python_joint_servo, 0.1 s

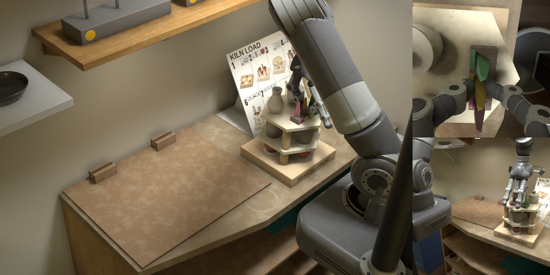R joints -20 36 -67 113 19 69 97, 457 -256 226, -3 0 -100, -100 1 3, 9, tips 0 -17 175, 30 95 176, 0 15 178, -30 108 171. Torso joints 857. Base. Camera -350 920 1163, 58 -55 -60, -69 -73 1
arm.servo_j([-0.358, 0.632, -1.168, 1.976, 0.332, 1.207, 1.694])
arm.gripper.move(0.009)
arm.move_thumb(0.000, -0.017, 0.175)
arm.move_index(0.030, 0.095, 0.176)
arm.move_middle(0.000, 0.015, 0.178)
arm.move_ring(-0.030, 0.108, 0.171)
torso.move(0.857)
base.move(0.000, 0.000, 0.000)

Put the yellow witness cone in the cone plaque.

arm.servo_j([-0.357, 0.630, -1.169, 1.978, 0.331, 1.206, 1.693])
arm.gripper.move(0.000)
arm.move_thumb(0.000, -0.015, 0.175)
arm.move_middle(0.000, 0.011, 0.177)
arm.move_ring(-0.030, 0.108, 0.170)
